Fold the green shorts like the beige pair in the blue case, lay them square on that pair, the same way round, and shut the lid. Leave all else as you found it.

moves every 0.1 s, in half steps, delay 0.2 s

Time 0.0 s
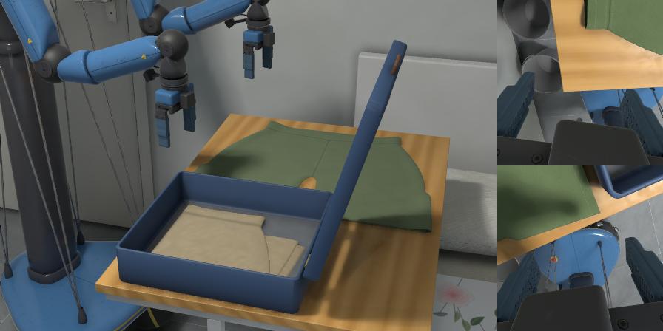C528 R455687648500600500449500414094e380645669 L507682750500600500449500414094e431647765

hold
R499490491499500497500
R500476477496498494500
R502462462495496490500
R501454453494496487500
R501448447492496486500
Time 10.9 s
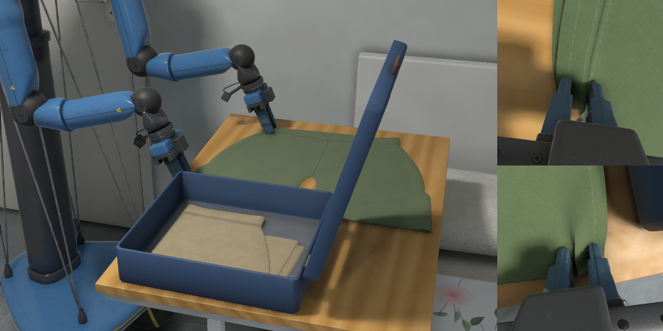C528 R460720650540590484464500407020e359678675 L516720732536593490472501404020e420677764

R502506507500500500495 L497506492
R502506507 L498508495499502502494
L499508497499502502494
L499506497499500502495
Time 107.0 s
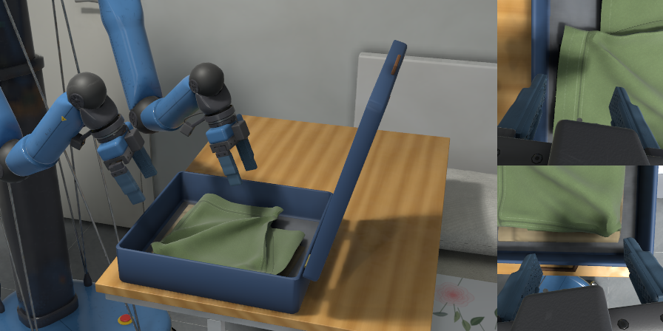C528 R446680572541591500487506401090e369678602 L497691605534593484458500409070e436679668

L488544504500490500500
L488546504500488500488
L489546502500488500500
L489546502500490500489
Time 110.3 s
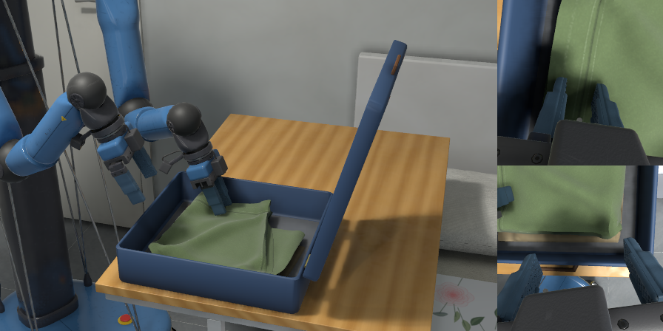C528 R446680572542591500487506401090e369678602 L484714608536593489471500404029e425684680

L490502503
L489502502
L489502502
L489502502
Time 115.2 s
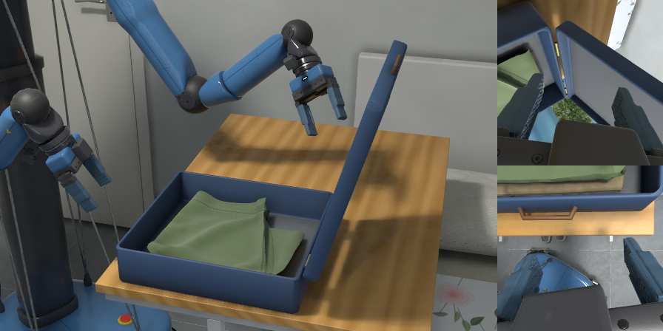C528 R420688580550587500488506401090e340685619 L544664616526568432571439466076e466669677

L533462502475484521500
L529462502475486521500
L528464500477486521500
R500500500499500497500 L527464497477486521500
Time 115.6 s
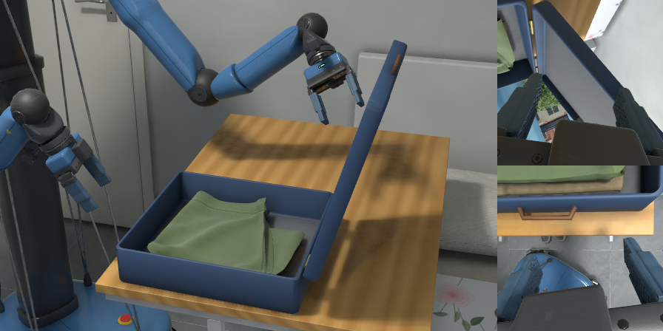C528 R420688579550587500488506401090e340685619 L552656616525558423584447487079e472665679

L525464497477488521500
R498500499500500500500 L523464496477490521500
L523464496477492521503
L521464495477492521500
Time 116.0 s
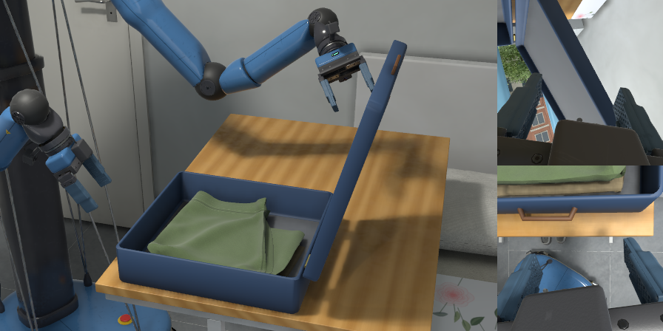C528 R420688579551586499489506401090e339685619 L558648616524548416592461504079e477661680

L517464494477492521500
L516464491479494522500
L516466491479494522500
L514466492480494520500
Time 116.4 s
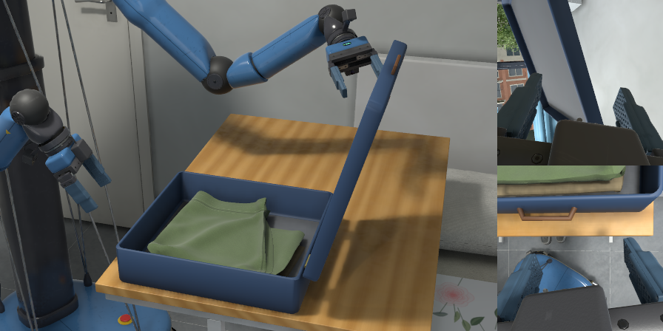C528 R420688579551586499488506401090e340685619 L563641614522536410596479515081e481658681

L512470492481496521500
L512470492482498519500
L512470492482498519500
L510472491484498520500
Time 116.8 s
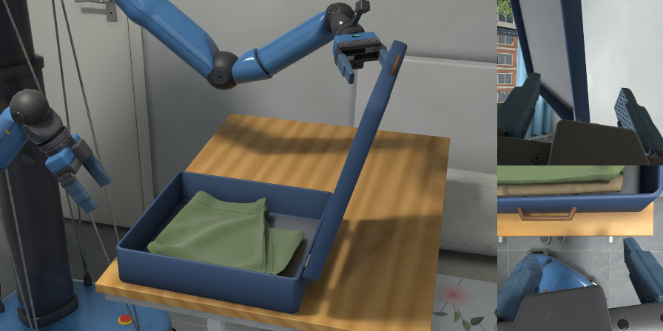C528 R420688579551586499488506401090e340685619 L566633612521526406598498521082e484654681

L508472490485498518500
L505474491485498516500
L505478491488500515500
L504486495493500508500
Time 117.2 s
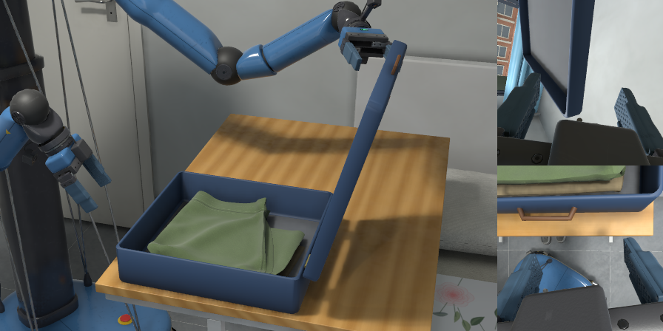C528 R420688579551586499488506401090e340685619 L568627610519517403597515521082e486652681

L501494498497500503500
hold
hold
L501504492501500498497
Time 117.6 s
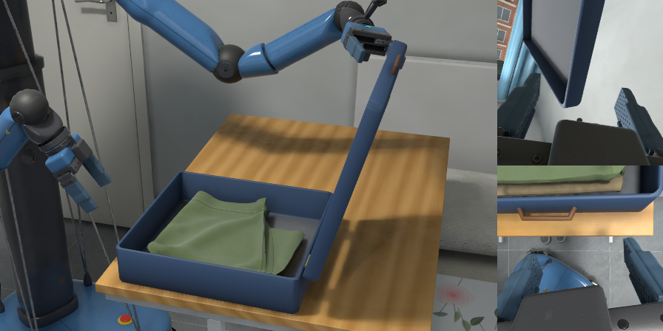C528 R420688579551586499488506401090e340685619 L569624609518512402595523520082e487650680

L501508479
L503512469
L503514463
L505516459500500500477
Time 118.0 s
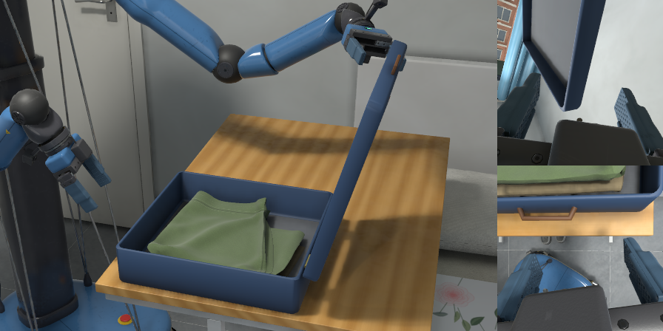C528 R420688579551586499488506401090e340685619 L569625607518512402595523520082e487650679

L505514459500500500464
L504512461
L505508465500498500487
L504506474
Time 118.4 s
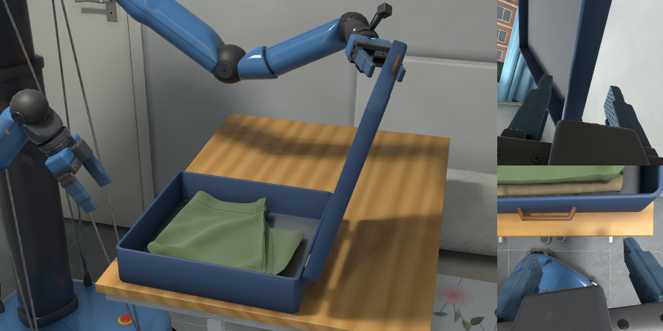C528 R420688579551586499488506401090e340685619 L570628598517512402595523520051e488648675

L503504482
L502502490
L500498494
L496496499
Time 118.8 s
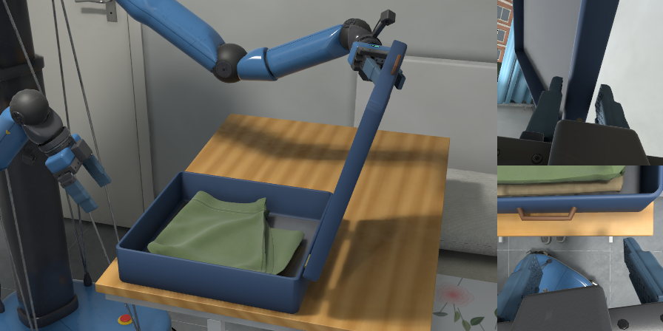C528 R420688579551586499488506401090e340685619 L571630592518512402595523520038e488647672

L490496503499502497500
L483494506497504492500
L477492509497504492500
R499498502 L471490508495504490500
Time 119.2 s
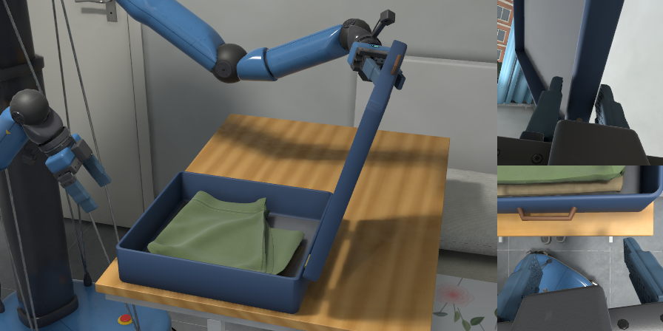C528 R420688579551586499488506401090e340685619 L571630591518512402596522520038e487647672

L467490509494504487500
L460490510494506487500
L457490512495506485500
L455490511496506483500
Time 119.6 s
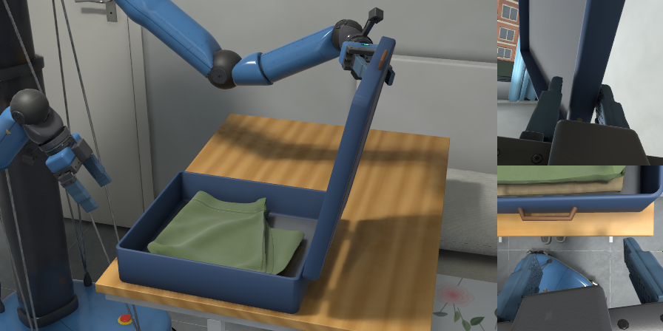C528 R420688579550586499489506401090e340685619 L565628593516507401597515517038e484652673

L453492512496508483500
L450494513494508483500
L448494514494508481500
L445496515494510481500
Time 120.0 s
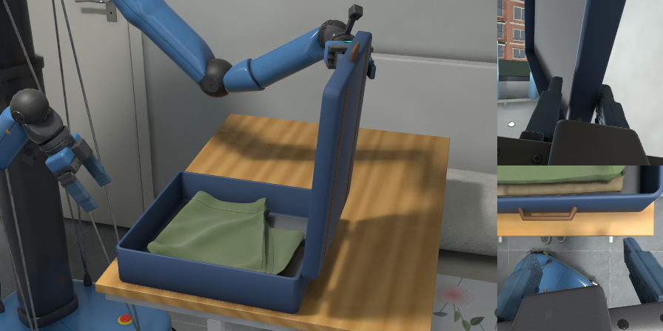C528 R420688580550586499489506401090e340685619 L555626596512502401599504512038e479658675

L447500516494510481500
R500500500 L447502516494508481500
L447504516495508479500
L448506514495508479500
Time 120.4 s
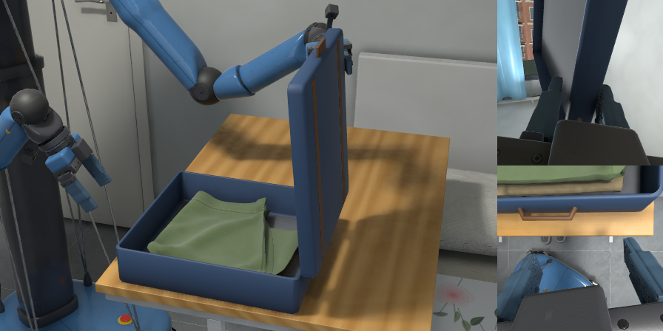C528 R420688579551586499488506401090e340685619 L543626599505496400599489506038e472665678

L449508515494508481500
L449510515496508481500
L455512513496508481500
L462512511497506484500
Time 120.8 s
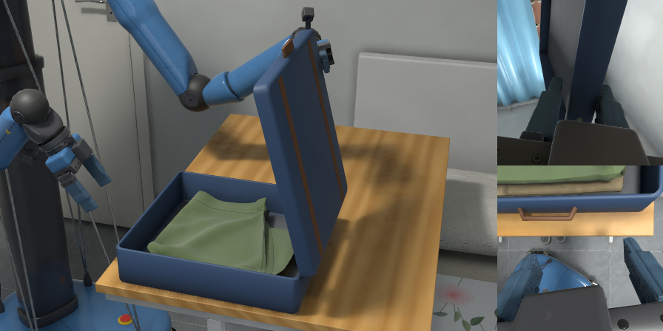C528 R420688579551586499488506401090e340685619 L532627603499492400597474501038e465670680

L466512511499506487500
L473508509498504489500
L481506506498502493500
L490502503499502497500
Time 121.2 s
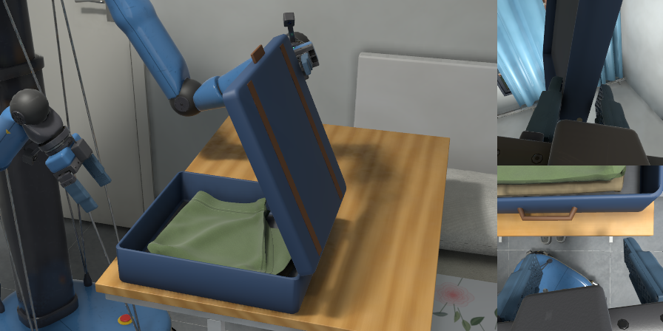C528 R420688579551586499488506401090e340685619 L523630606493491401592462497038e459674682

hold
hold
L493504502499502497500
L486506503500502494500
